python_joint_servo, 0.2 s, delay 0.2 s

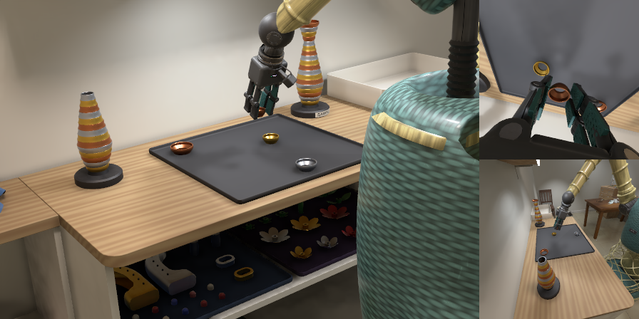R joints 153 12 14 110 -46 -30 48, 775 -199 126, 39 -5 -92, 12 99 0, 36. Torso joints 497. Camera -550 918 669, 73 -57 -37, -63 -77 -5
arm.servo_j([2.677, 0.211, 0.239, 1.922, -0.801, -0.522, 0.833])
arm.gripper.move(0.036)
torso.move(0.497)

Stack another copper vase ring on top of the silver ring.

arm.servo_j([2.651, 0.121, 0.361, 1.781, -0.700, -0.650, 0.860])
arm.gripper.move(0.033)
